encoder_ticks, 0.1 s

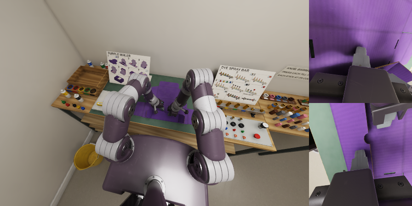R joints -17 60 1 112 71 12 -145, 407 -38 890, 0 21 -98, 100 4 1, 0. L joints -8 45 48 70 84 28 -69, 462 28 868, 13 -48 -87, 0 -87 49, 0. Torso joints 821. Base. Camera 5 15 1683, 52 10 -85, 19 -98 0
1859,2729,2057,3320,2852,2185,393,0,1955,2564,2599,2845,2998,2361,1258,0,821,0,0,2048

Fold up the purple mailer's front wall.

1861,2741,2056,3311,2846,2186,398,0,1951,2575,2600,2836,3002,2356,1256,5,820,0,0,2048
